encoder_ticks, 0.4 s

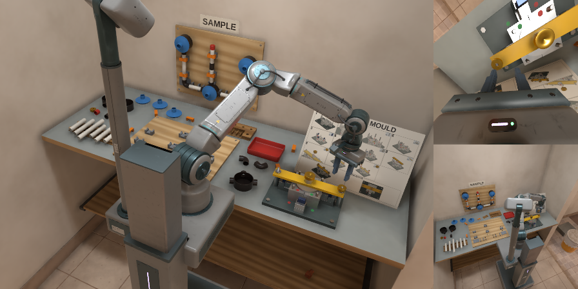R joints 14 56 -68 90 53 72 114, 385 -452 1002, -1 0 -100, 41 91 0, 39. Torso joints 558. Base. Camera -770 -467 1868, 74 33 -58, 43 -90 4
2207,2683,1272,3070,2650,2871,3340,39,558,0,0,2048

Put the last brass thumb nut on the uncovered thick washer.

2208,2628,1341,3082,2582,2822,2996,39,558,0,0,2048
